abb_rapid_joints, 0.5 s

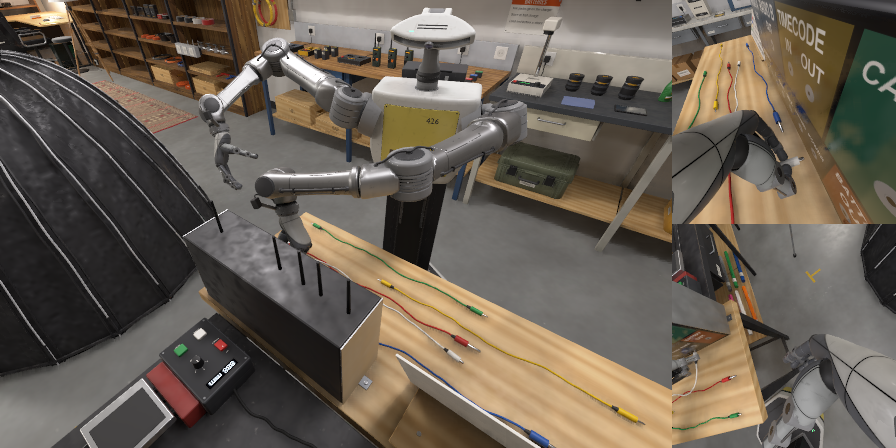R joints 88 138 -118 105 -42 63 -146, 303 -531 1021, 4 88 -47, 48 -42 -77, 104, tips 9 -10 133, 25 112 135, 7 113 135, -11 113 131. L joints 98 -9 -80 53 -112 96 -17, 552 -266 909, 28 -33 -90, -28 -93 25, 0, tips 18 -39 122, 19 -61 124, 7 -48 67, -11 -47 60. Torso joints 684. Base. Camera 1075 111 1576, -71 -29 -64, -36 93 -3
T_ROB_R: MoveAbsJ [88.3,137.7,-118.0,105.0,-42.4,63.2,-145.7], vmax, fine, tool0;
T_ROB_R: g_MoveTo 103.7;
T_ROB_R: Set_thumb [8.7,-10.1,133.0];
T_ROB_R: Set_index [24.9,112.4,134.9];
T_ROB_R: Set_middle [6.5,112.8,135.3];
T_ROB_R: Set_ring [-11.4,113.2,131.3];
T_ROB_L: MoveAbsJ [97.6,-8.6,-79.9,53.5,-111.6,96.2,-16.8], vmax, fine, tool0;
T_ROB_L: g_MoveTo 0.0;
T_ROB_L: Set_thumb [17.9,-39.3,121.8];
T_ROB_L: Set_index [18.8,-61.3,124.1];
T_ROB_L: Set_middle [6.9,-48.3,67.4];
T_ROB_L: Set_ring [-10.6,-46.7,60.3];
Set_torso [683.8];
Set_base [0.0,0.0,0.0];

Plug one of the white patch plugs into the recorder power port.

T_ROB_R: MoveAbsJ [88.3,137.6,-117.9,105.0,-42.4,63.2,-145.7], vmax, fine, tool0;
T_ROB_R: Set_thumb [8.8,-9.9,133.1];
T_ROB_R: Set_index [24.9,112.2,134.9];
T_ROB_R: Set_middle [6.5,112.7,135.4];
T_ROB_R: Set_ring [-11.4,113.1,131.4];
T_ROB_L: MoveAbsJ [94.6,-9.0,-75.1,54.1,-117.4,99.4,-18.0], vmax, fine, tool0;
T_ROB_L: Set_thumb [19.9,-46.3,119.5];
T_ROB_L: Set_index [19.9,-53.5,120.8];
T_ROB_L: Set_middle [6.9,-48.2,67.8];
T_ROB_L: Set_ring [-10.6,-46.2,60.2];
